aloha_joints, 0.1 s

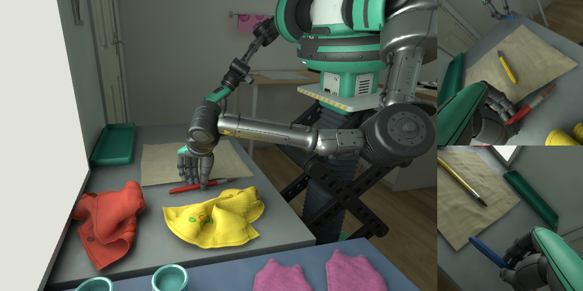R joints -17 81 -18 139 17 -47 60, 341 -235 773, 0 -1 -100, 97 23 0, 8, tips 16 34 125, 21 57 126, 4 57 126, -12 53 121, -28 53 109. L joints 29 32 -28 90 71 -80 -66, 461 145 740, 0 0 -100, -3 100 0, 8, tips 16 -36 124, 20 -60 126, 4 -58 125, -12 -54 121, -28 -55 109. Torso joints 239. Base. Camera 562 718 1089, -22 -89 -39, -97 23 2
[0.502, 0.561, -0.488, 1.576, 1.242, -1.388, -1.151, 0.08, 0.016, -0.036, 0.124, 0.020, -0.060, 0.126, 0.004, -0.058, 0.125, -0.012, -0.054, 0.121, -0.028, -0.055, 0.109, -0.293, 1.410, -0.309, 2.423, 0.301, -0.826, 1.044, 0.09, 0.016, 0.034, 0.125, 0.021, 0.057, 0.126, 0.004, 0.057, 0.126, -0.012, 0.053, 0.121, -0.028, 0.053, 0.109, 0.239, 0.000, 0.000, 0.000]

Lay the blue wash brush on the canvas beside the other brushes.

[0.503, 0.561, -0.488, 1.573, 1.242, -1.388, -1.153, 0.00, 0.016, -0.048, 0.120, 0.020, -0.051, 0.123, 0.004, -0.054, 0.124, -0.012, -0.053, 0.121, -0.028, -0.055, 0.109, -0.120, 1.149, -0.432, 2.417, 0.290, -1.024, 0.877, 0.00, 0.016, 0.047, 0.120, 0.020, 0.049, 0.123, 0.004, 0.053, 0.124, -0.013, 0.053, 0.122, -0.028, 0.054, 0.109, 0.239, 0.000, 0.000, 0.000]
